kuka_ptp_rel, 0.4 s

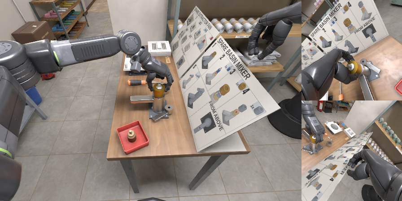R joints 106 48 -76 94 90 -79 19, 522 -192 334, 0 0 -100, 87 49 0, 10, tips 15 34 124, 24 60 125, 6 59 125, -10 41 66, -22 39 59. L joints 95 38 -95 88 108 -53 -26, 521 89 141, 0 0 -100, -34 94 0, 41, tips 14 -19 124, 24 -74 125, 6 -75 125, -10 -43 56, -22 -42 51. Torso joints 307. Base. Head 13 46. Camera 86 19 548, 65 16 -74, 23 -97 -1

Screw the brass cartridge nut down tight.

R: PTP_REL {A1 0.25, A2 -0.11, A3 0.09, A4 -0.13, A5 0.10, A6 -0.23, A7 0.00}
R: GRIP(10.1)
L: PTP_REL {A1 -6.69, A2 -13.84, A3 13.17, A4 -25.79, A5 9.29, A6 -33.49, A7 -49.63}
L: GRIP(25.4)
SET_torso({t1 -1.8})
